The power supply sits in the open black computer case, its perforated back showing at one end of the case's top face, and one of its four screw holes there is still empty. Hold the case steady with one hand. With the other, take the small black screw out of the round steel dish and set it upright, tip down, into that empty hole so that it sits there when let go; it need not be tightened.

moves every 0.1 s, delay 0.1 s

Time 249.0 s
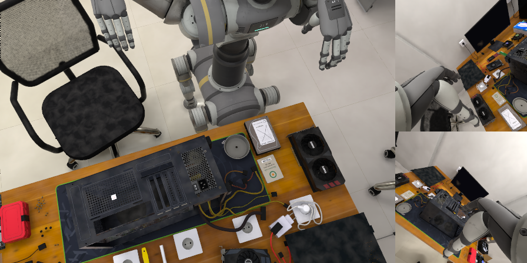C569 R459635366500600500531500405081t513490603i518589604m503590605r489590602l476588586e427648434 L565639356500600500469500595081t513510603i518411604m503411605r489410602l476412586e628623404

hold
Lm500501500
Li498500500m500516499r500509501l500502501
Li497500500m500537488r500536496l502520506
Li496500500m501547468r502554473l505545497
Li497500500m502535463r502544457l506551473
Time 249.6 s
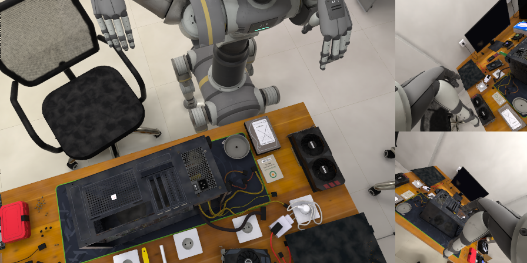C569 R459635366500600500531500405081t513490603i518589604m503590605r489590602l476588586e427648434 L565639356500600500469500595073t513510603i515411604m503439599r489435602l478425591e628623404

Lr502520462l504532460
Lm501504489l501510469
Lm500501495l500500488
Lm500500496r500499496l500500496
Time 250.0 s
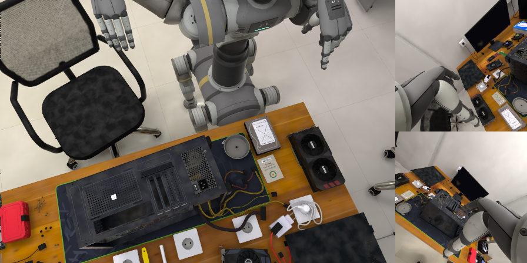C569 R459635366500600500531500405081t513490603i518589604m503590605r489590602l476588586e427648434 L565639356500600500469500595060t513511603i513411604m505464566r491467559l482468553e628623404

R500502497t500503501i500497501m500496500r500496500l500497501 L499505499500502501500t500497501i500503501
R500505494500499500500t500507501i500493501m500493500r500493500l500495503 L497513498500504502500t500493501i500507501
R501509489500497500500t500510501i500490501m500490500r500490500l500493504 L495523497501506503500t500490501i500510501
R501512485500497500500t500511500i500490500m500489500r500490500l500494503 L493531495501508504500t500489500i500510500
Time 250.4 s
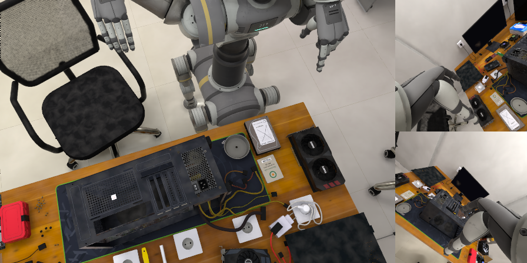C569 R460636364500600500533500405077t513495605i518583606m503584605r490584602l476584588e426649434 L564643355498600500473499596053t513506604i513417605m505464563r492466556l482468550e629625403

R501515481500497500500t500511500i500490500m500489500r500489500l501494503 L492539494501509504500t500489500i500510500
R501517479500497500500t500511500i500490500m500489500r500489500l501493502 L490545494501510504500t500489500i500510500
R501520476500497500500t500511500i500489500m500489500r500489500l500491502e496505492 L489548493501511505500t500489500i500510500e513524486
R501522473500496500500t500511500i500489500m500489500r500489500l500490501e494508484 L489550493501511506500t500489500i500511500
